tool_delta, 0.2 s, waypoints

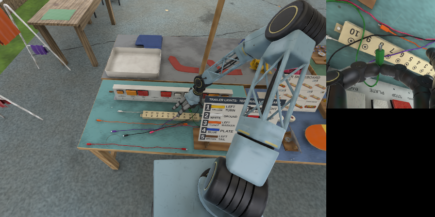R 181 925 612, -18 98 -3, -91 -18 -38, 0, tips 0 -13 158, 30 94 176, 0 7 160, -30 102 174. Base. Head -2 57. Camera 1908, 0 83 55, 100 0 0

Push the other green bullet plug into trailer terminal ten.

R509553487501500517500t500506497i500500500m500490494r500506496 B500500500 E500500
